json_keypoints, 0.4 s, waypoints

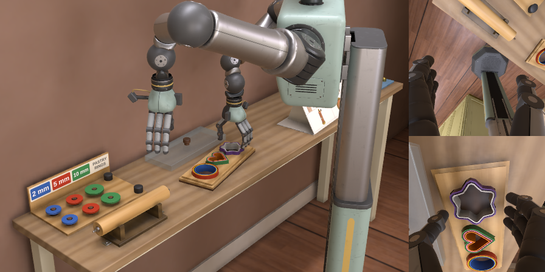R 315 -353 888, 0 1 -100, -94 34 0, 91, tips 0 -56 145, 23 53 147, 0 53 147, -23 53 147. L 430 225 1163, 0 0 -100, 0 -100 0, 126, tips 0 76 145, 23 -74 147, 0 -74 147, -23 -74 147. Base. Camera 29 1677 1879, 17 -89 -43, -98 -19 0
{"right": {"points": [315.0, -354.3, 1007.6, 367.5, -372.3, 887.5, 262.9, -334.4, 887.6], "thumb": [0.0, -56.5, 144.9], "index": [23.0, 53.3, 146.6], "middle": [0.0, 52.5, 146.6], "ring": [-23.0, 52.8, 146.8]}, "left": {"points": [430.1, 224.7, 1283.1, 429.9, 151.5, 1163.2, 429.8, 297.6, 1163.0], "thumb": [0.0, 75.7, 144.9], "index": [23.0, -74.0, 146.5], "middle": [0.0, -74.0, 146.6], "ring": [-23.0, -74.0, 146.5]}, "base": [0.0, 0.0, 0.000]}

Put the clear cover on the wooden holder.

{"right": {"points": [320.5, -354.7, 1008.6, 368.1, -370.9, 888.4, 272.9, -336.5, 888.7], "thumb": [0.0, -48.6, 144.8], "index": [23.0, 48.2, 146.6], "middle": [0.0, 47.7, 146.6], "ring": [-23.0, 47.9, 146.8]}, "left": {"points": [430.6, 224.6, 1283.0, 430.3, 151.4, 1163.1, 430.2, 297.5, 1162.9]}}
